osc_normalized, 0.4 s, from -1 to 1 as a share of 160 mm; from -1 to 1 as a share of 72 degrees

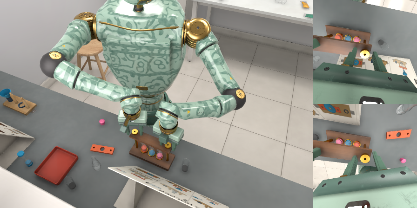R 424 21 151, 1 -1 -100, 9 -100 1, 46. L 468 170 151, 0 0 -100, 35 93 0, 46. Base. Camera 989 220 1002, -65 -12 -75, -15 99 -2

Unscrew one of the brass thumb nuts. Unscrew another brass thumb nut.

[-0.002, -0.001, -0.002, 0.002, -0.005, -0.562, 0.24, 0.001, -0.001, 0.003, 0.003, 0.003, -0.556, 0.24, 0.000, 0.000, 0.000]
